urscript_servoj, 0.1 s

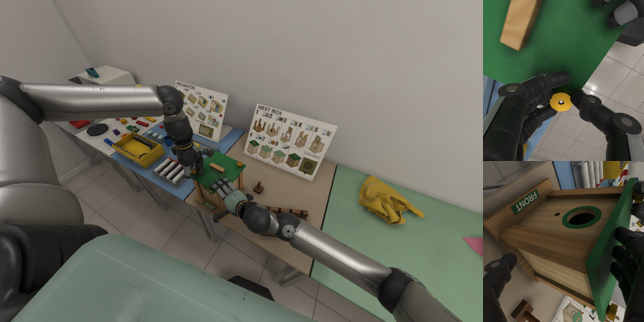R joints 35 17 -78 112 -14 -51 51, 419 206 143, 44 69 -57, 31 48 82, 109, tips 0 -64 145, 23 63 147, 0 63 147, -23 63 147. L joints 111 64 -118 118 -77 4 153, 448 344 203, 1 0 -100, -98 -20 -1, 19, tips 0 17 144, 23 -3 144, 0 -20 146, -23 -13 146. Torso joints 805. Base. Head 20 48. Camera 126 27 730, 63 22 -75, 34 -94 0
servoj([0.6087, 0.3033, -1.3528, 1.9599, -0.2488, -0.8825, 0.8926]) # right
rq_move(34) # right
set_thumb([0.000, -0.064, 0.145]) # right
set_index([0.023, 0.063, 0.147]) # right
set_middle([0.000, 0.063, 0.147]) # right
set_ring([-0.023, 0.063, 0.147]) # right
servoj([1.9446, 1.1107, -2.0647, 2.0536, -1.3497, 0.0615, 2.6781]) # left
rq_move(218) # left
set_thumb([0.000, 0.017, 0.144]) # left
set_index([0.023, -0.003, 0.144]) # left
set_middle([0.000, -0.020, 0.146]) # left
set_ring([-0.023, -0.013, 0.146]) # left
set_torso([0.805])
set_base([0.000, 0.000, 0.0000])
set_head([0.3423, 0.8421])

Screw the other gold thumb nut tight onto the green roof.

servoj([0.6060, 0.2889, -1.3384, 1.9365, -0.3169, -0.9034, 0.9277]) # right
rq_move(64) # right
set_thumb([0.000, -0.064, 0.144]) # right
set_index([0.023, 0.049, 0.149]) # right
set_middle([0.000, 0.049, 0.149]) # right
set_ring([-0.023, 0.049, 0.149]) # right
servoj([1.9826, 1.1026, -2.1083, 2.0598, -1.3374, 0.0742, 2.2878]) # left
rq_move(249) # left
set_thumb([0.000, 0.006, 0.140]) # left
set_index([0.023, -0.001, 0.144]) # left
set_middle([0.000, -0.012, 0.144]) # left
set_ring([-0.023, -0.006, 0.144]) # left
set_torso([0.803])
set_base([0.000, 0.000, 0.0001])
